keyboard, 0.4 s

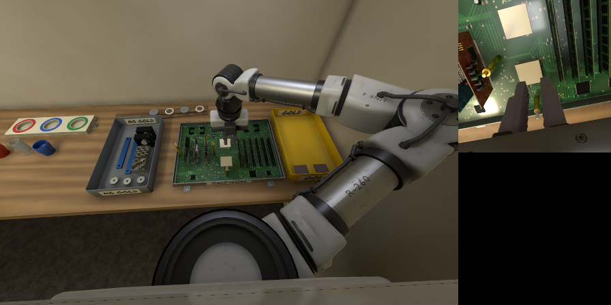R 1 474 390, 1 100 0, 100 -1 6, 16. Base. Head -2 54. Camera 1410, 0 81 58, 100 0 0

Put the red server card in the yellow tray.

> a73 r1 w12
